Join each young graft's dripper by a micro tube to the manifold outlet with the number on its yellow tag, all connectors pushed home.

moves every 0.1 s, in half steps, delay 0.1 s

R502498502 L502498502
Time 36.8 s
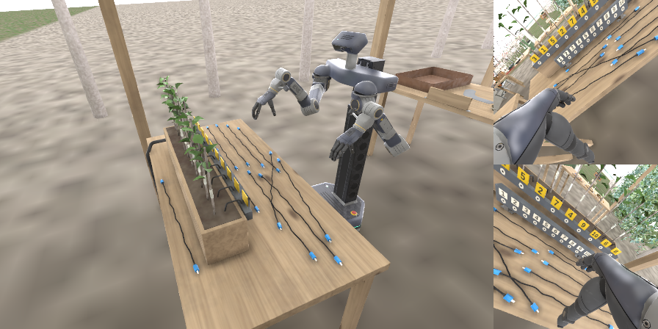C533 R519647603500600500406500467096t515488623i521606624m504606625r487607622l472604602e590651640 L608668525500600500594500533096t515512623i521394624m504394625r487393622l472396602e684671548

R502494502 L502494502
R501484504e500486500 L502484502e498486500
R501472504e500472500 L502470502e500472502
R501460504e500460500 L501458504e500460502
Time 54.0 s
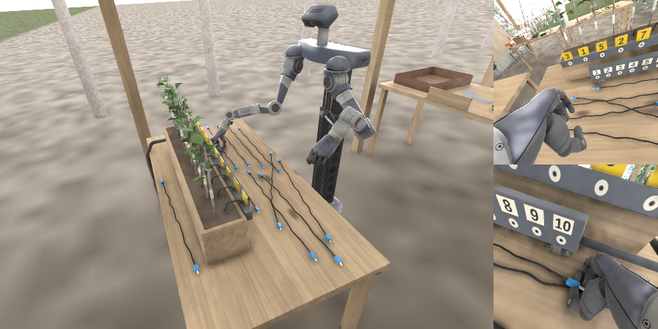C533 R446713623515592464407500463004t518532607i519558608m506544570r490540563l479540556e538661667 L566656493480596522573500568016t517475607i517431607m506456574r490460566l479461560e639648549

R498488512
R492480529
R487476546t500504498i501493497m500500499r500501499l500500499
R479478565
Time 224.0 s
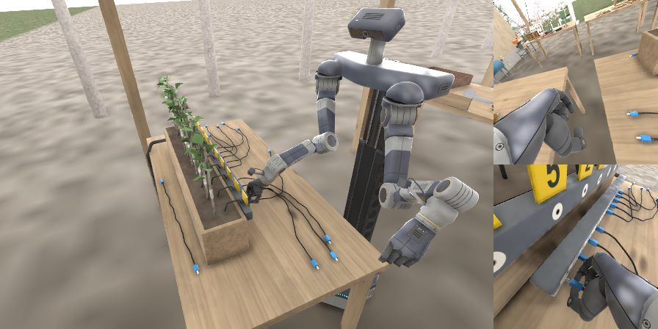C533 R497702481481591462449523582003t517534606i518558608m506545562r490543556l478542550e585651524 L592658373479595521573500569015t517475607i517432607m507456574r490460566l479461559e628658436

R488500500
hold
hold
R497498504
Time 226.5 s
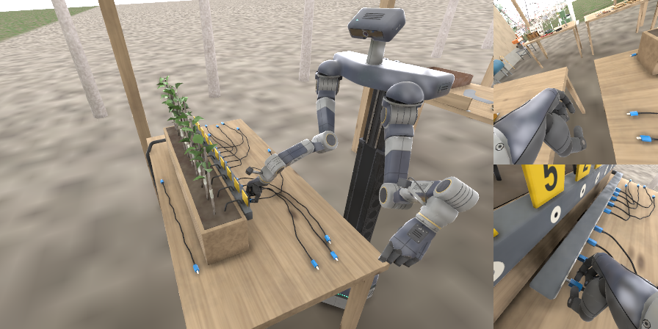C533 R496701481481591463452525584003t517533607i518558608m506545562r490543556l478542550e584649523 L592658373479595521573500569015t517475607i517432607m507456574r490460566l479461559e628658436

hold
Rt502511494i503486491
hold
Rt503515492i504483488m500500501l500500501
Rt504525483i506475479r500500501
R494500499t505531476i508471472
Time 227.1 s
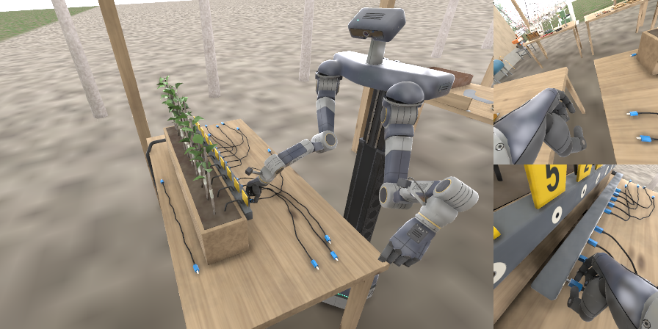C533 R496701481481591463452525584003t517533607i518558608m506545563r490543556l478542551e583649523 L592658373479595521573500569015t517475607i517432607m507456574r490460566l479461559e628658436

R493498497
R489498492t506532475i509469471r500500499
R485498491m500500499
R483498491
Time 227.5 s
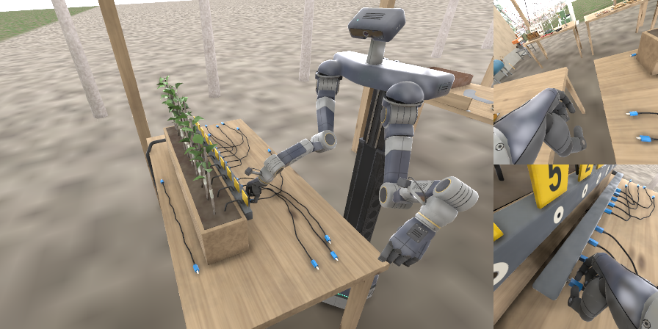C533 R496701480481591463453525584002t517535606i518559608m506545563r490543556l478542551e582648523 L592657373479595521573501569015t517475607i517432607m507456574r490460566l479461559e628658436

R482498490t506530474i509468472
hold
hold
hold
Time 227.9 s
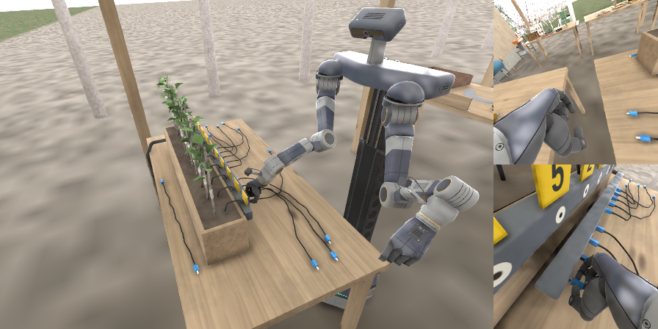C533 R496701480481591463453525584002t516537605i518561608m506545562r490543556l478542551e581647522 L592657373479595521573501569015t517475607i517432607m507456574r490460566l479461559e628658436

hold
Rt506529476i508466473
R488498498t503518489i504478488
R496498501t500502499i500497499
R499498504t501499500i500501500
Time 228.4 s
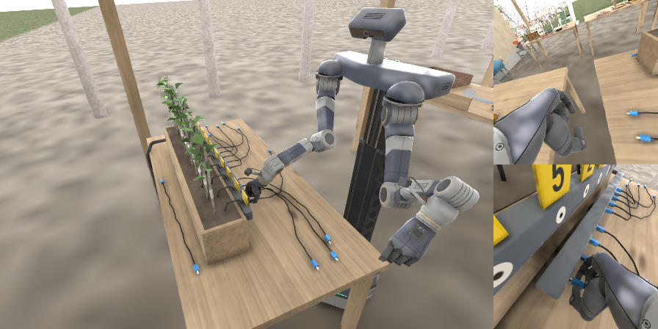C533 R496701480481591462453525584002t516536606i518561608m506545562r490543556l478542551e582648523 L592657373479595521573500569015t517475607i517432607m507456574r490460566l479461559e628658436

R500498502t500497499i499503499
R506500503498502498500t501497500i500504500
R515500509497510495500t500496500i499505500
R520500514496516491500i499505500
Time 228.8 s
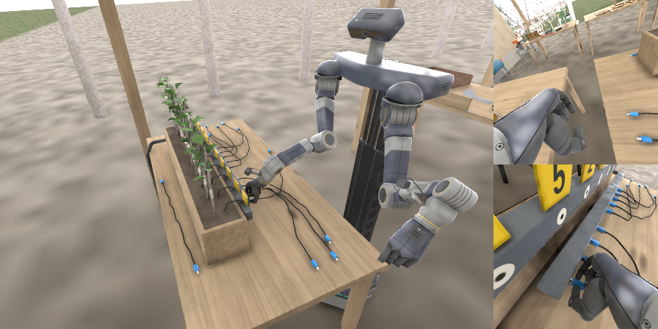C533 R496701480481590462455527585007t516533605i518564608m506545562r490543556l478542551e583648522 L591658372479595521573500569015t517475607i517432607m507456574r490460566l479461559e628658436

R522502514496520491500
R520502514496520491500
R520498512496518491500t501498501i500498500m500499505r500498504l501498503
R517498509495514493500m500498507r500499504l500499503
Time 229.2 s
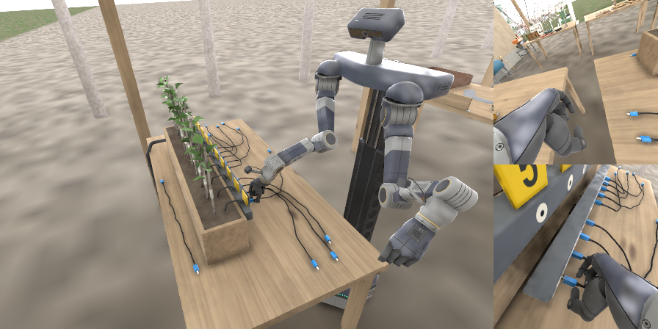C533 R500701482481591462468531590010t516531605i517568607m506545563r490543556l478542551e584647522 L592658373479595521573500569015t517475607i517432607m507456574r490460566l479461559e628658436

Rt501498501m500499508r500498507l500499504
R504498503500502500500m500500506
Rm500500505r500500504l501498504
Rr500500502
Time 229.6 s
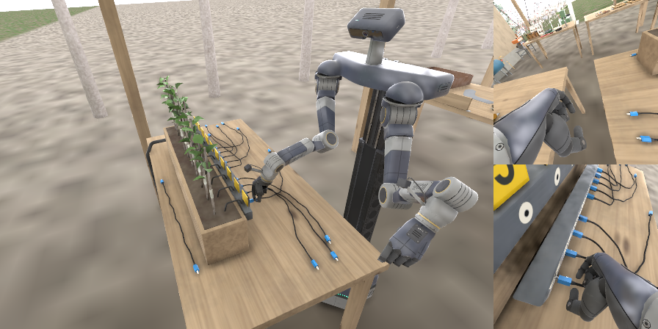C533 R502701483481590462473533591010t517529606i517565608m506544572r490540563l478540556e585647521 L592658373479595521573500569015t517475607i517432607m507456574r490460566l479461559e628658436

Rt501505500i501495500m500500502r500500503l501499503
hold
Rt500504500
Rt500502500i500495500
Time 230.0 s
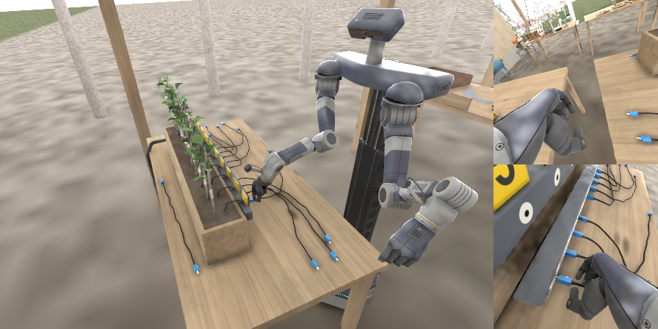C533 R502701483481590462473533591004t518533606i518561608m506543574r490540566l479539559e584647521 L592658373479595521573500569015t517475607i517432607m507456574r490460566l479461559e628658436

hold
Rt500501500
Rt500502500
Rt500503500i500499500
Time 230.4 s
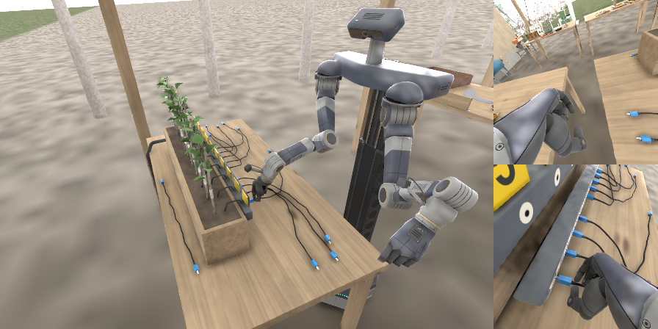C533 R502701483481590462473533591000t518535606i518557608m506543574r490540566l479539559e584647521 L592658373479595521573500569015t517475607i517432607m507456574r490460566l479461559e628658436

Rt500503498i501495498m500500499r500500499
Rt500501500i500499500m500500501r500499500
Rt500504498i501495498m500500499r500500499
R498498502t500500501i500502501m500500501r500500501
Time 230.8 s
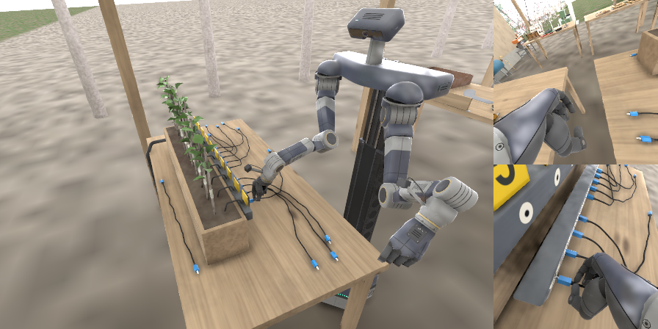C533 R502701483481590462473533591000t518538606i519555607m506543574r490540566l479539559e584647521 L592658373479595521573500569015t517475607i517432607m507456574r490460566l479461559e628658436

R494498499
R491496496
R489494496
R489490496
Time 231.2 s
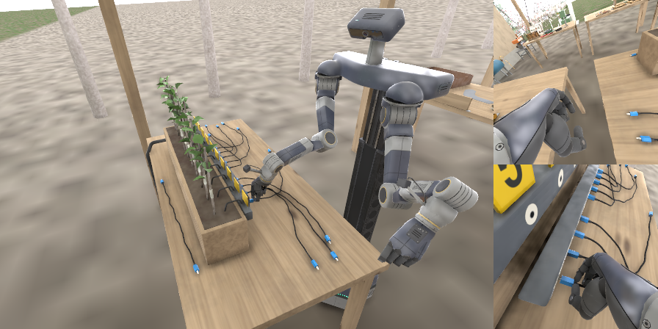C533 R500701482482591462473533591000t516538606i519557608m506543574r490540567l479539559e582646521 L592658373479595521573500569015t517475607i517432607m507456574r490460566l479461559e628658436

R483488495
R477490492t502499501i500499500
R476492489i500498499
R479494492498500502500t503498501i500497499
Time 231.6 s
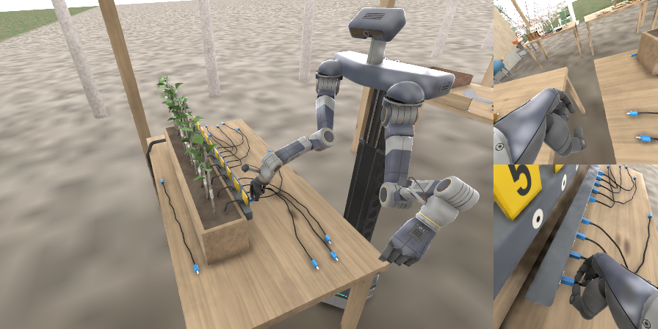C533 R499700481482591463474532591000t516539606i518559609m506543574r490540567l479539559e580644520 L592657373479595521573500569015t517475607i517432607m507456574r490460566l479461559e628658436

R481494494
Rt504497502i501496499
Rt503498501i500497499r500500499
Rt503502499i501495497m500500498r500500498l500500499
Rt503506497i502492495m500500497r500500497l501500497
Rt503508495i502490494m500500497r500500497
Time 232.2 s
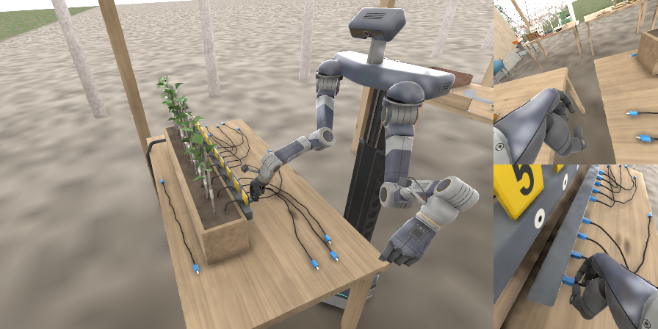C533 R499700481482591462474533591000t516539605i518559608m506543574r490540565l478539559e579643520 L592657373479595521573501569015t517475607i517432607m507456574r490460566l479461559e628658436

R479492494t503509495i502488493m500500497r500500497
Rm500500497r500500497l501501498
Rm500500497r500500497l501501498
R484494497t501504498i501493497m500500499r500500499l500500499 L489502502502504500500
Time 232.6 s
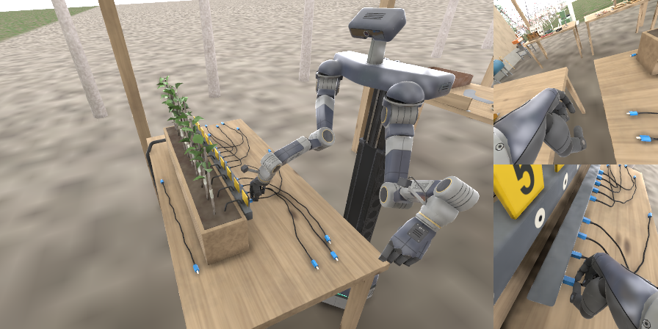C533 R499700481482591462474533591000t516541604i518559608m507544569r490540561l479540555e579643520 L592657373479595521573501569015t517475607i517432607m507456574r490460566l479461559e628658436

R496496501t500501500i500499500m500500502r500500501l500499501 L473506505506512503500
R507490507t500498500i500501500r500500502 L458508508511518506500
R513476515t500497500i500503500 L451510509513522509500
R524462523500494500500t500495500i500505499 L453510511513524509500
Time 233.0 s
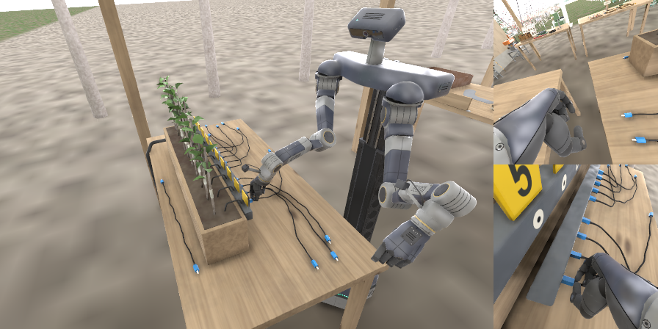C533 R499699481481590461473533591000t516541604i518559608m507543571r490540562l479539556e583645520 L585659374479593529579499561015t517475607i517432607m507456574r490460566l479461559e626656434

R537454532502488502500t500488501i499509499m500500502r500500502l500500502e548516505 L455508514513524509500
R541450539503482505500t500488502i499507500e553522510 L455508514512524511500
R538448548503480505500m500500502r500500502 L453508511513522509500
R525446558503478505500t501495501m500500502r500500502l500500502 L458508508511518506500
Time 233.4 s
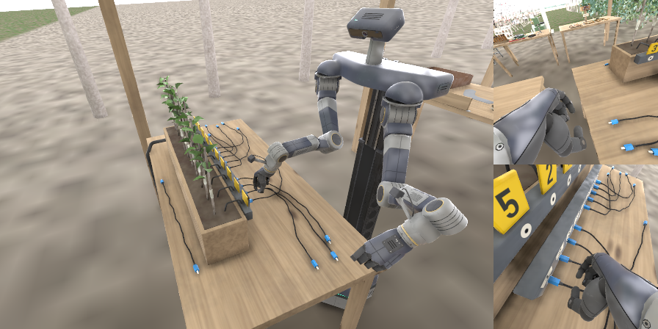C533 R508687490483590461462531587013t516528606i517568608m507543573r490540565l479539558e594651523 L573662377480587544590499543015t517475607i517432607m507456574r490460566l479461559e622652430

R507444569505476505500 L470506506507512505500
R495442577505476505500 L482502507503508505500
R488440581503476505500
R486446585503474507500
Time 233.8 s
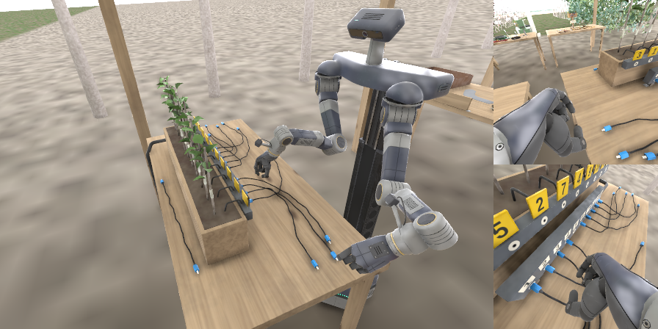C533 R508676503487591461447527581015t517526606i517568608m507543574r490540566l479539559e596656528 L568663378481585549593500536015t517475607i517432607m507456574r490460566l479461559e620649428

R483454588505474507500
R480464592505476505500e479510512
R479474596503476505500e475510513
R481482600503476505500e472514519
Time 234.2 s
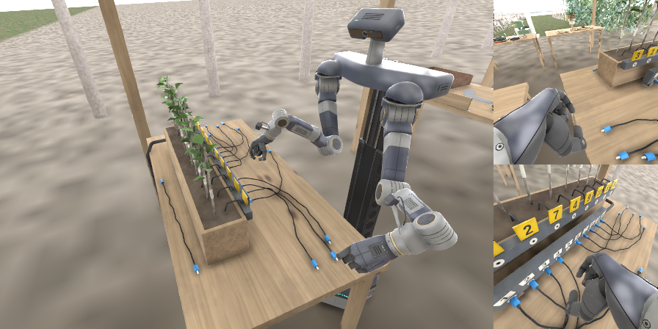C533 R504666525490592461430522568015t517526606i517568608m507543574r490540566l479539559e592659532 L569663378480585549593500537015t517475607i517432607m507456574r490460566l479461559e620649429

R480488602505476507500e465514522
R480490602505474507500e461510521
R480490602505474505500
R480490602505476505500 L502498502
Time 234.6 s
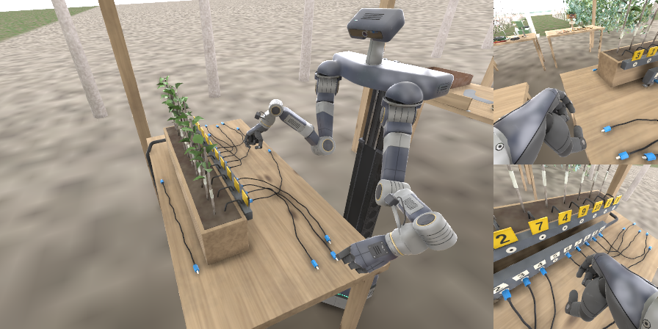C533 R499664547494592462417516554015t517526606i517568608m507543574r490540566l479539559e583661537 L569663378480585549593500537015t517475607i517432607m507456574r490460566l479461559e620649429

R480492602503476507500
R480492602503476507500
R480490602505476507500
R480490602505474507500
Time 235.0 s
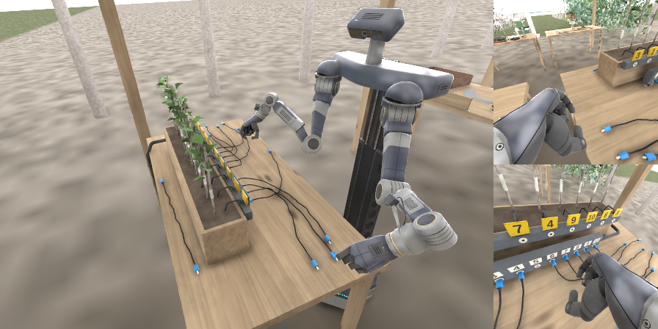C533 R494662569496593464408511538015t517526606i517568608m507543574r490540566l479539559e568660543 L569663377480585549593500537015t517475607i517432607m507456574r490460566l479461559e620649429

R480492602503474505500
R480492602503476505500e417474549
R480490602505476507500e424472557
R482490602505476507500e430470568
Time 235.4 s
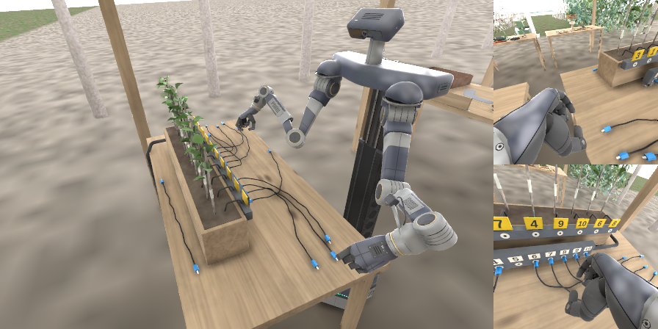C533 R490660589499594466403507522015t517526606i517568608m507543574r490540566l479539559e550654554 L569663378480585549593500537015t517475607i517432607m507456574r490460566l479461559e620649428

R482492602505476507500
R481492600505476507500
R481490596503478505500
R486492583503482505500
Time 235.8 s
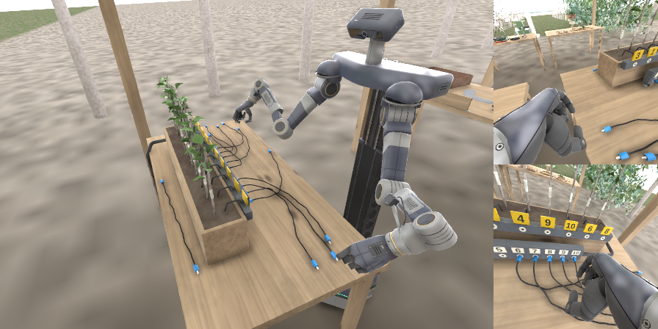C533 R486658610501595469400502504015t517526606i517568608m507543574r490540566l479539559e537647572 L569663378480585549593500537015t517475607i517432607m507456574r490460566l479461559e620649428

R491494559503486505500
R495496534501492504500
R499498514
hold
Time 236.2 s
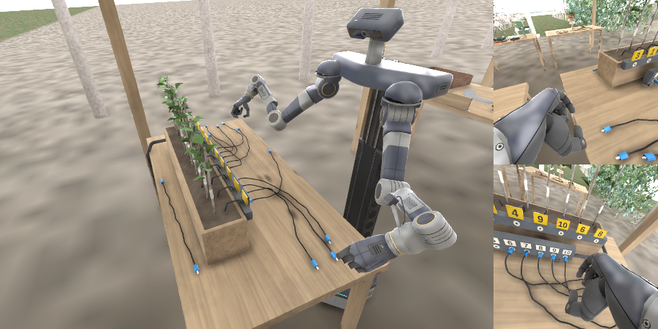C533 R484658622502595470400500495015t517526606i517568608m507543574r490540566l479539559e534644580 L569663378481585548593500537015t517475607i517432607m507456574r490460566l479461559e620649428

hold
hold
hold
hold
R502500498 L504498501
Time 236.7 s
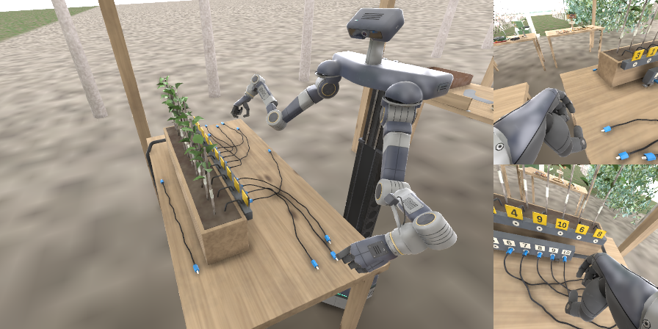C533 R484658622501595470400500495015t517526606i517568608m507543574r490540566l479539559e535644580 L569663378481585548593500537015t517475607i517432607m507456574r490460566l479461559e620649428

hold
L502500498
hold
hold
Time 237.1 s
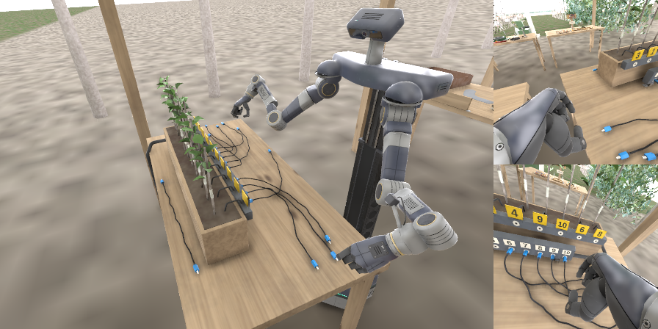C533 R484658621501595470400500495015t517526606i517568608m507543574r490540566l479539559e535645580 L569663377481585548593500537015t517475607i517432607m507456574r490460566l479461559e620649428

L502498502
B505502495
B514505484
B524508471
B534510461
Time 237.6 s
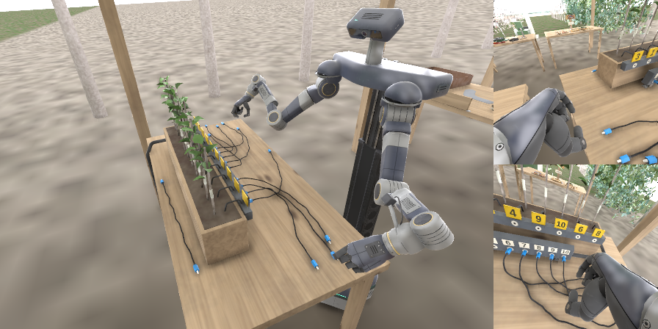C533 R485657624500595470400499498015t517526606i517568608m507543574r490540566l479539559e532645580 L562662377482585549594501534015t517475607i517432607m507456574r490460566l479461559e611649425

R494502497 L494504497500500498500 B542512452
B548514445
B551515441
L504496503 B552515440
